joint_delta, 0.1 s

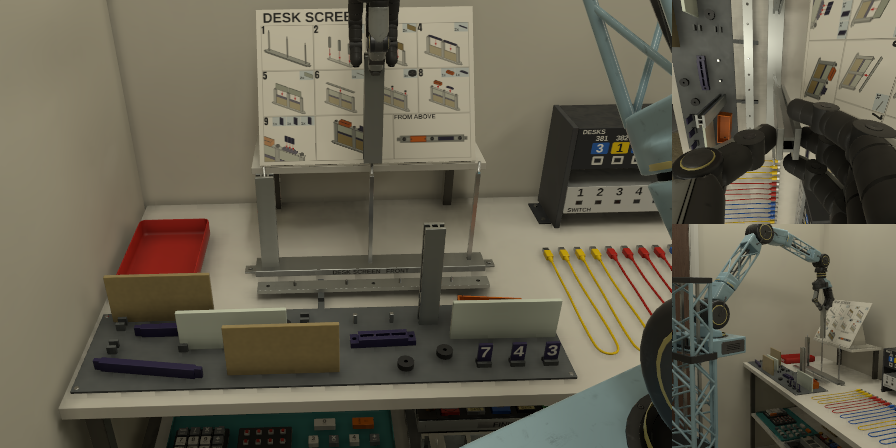R joints 2 33 -8 77 3 65 15, 830 -108 428, 8 -4 -100, 90 -42 9, 17, tips 0 -18 176, 30 11 176, 0 22 179, -30 11 176. Torso joints 566. Base. Camera -116 449 761, 76 -39 -52, -46 -89 -1

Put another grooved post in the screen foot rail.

R500501500505500494500485t500509497i500500500m500484495r500500500 B500500500
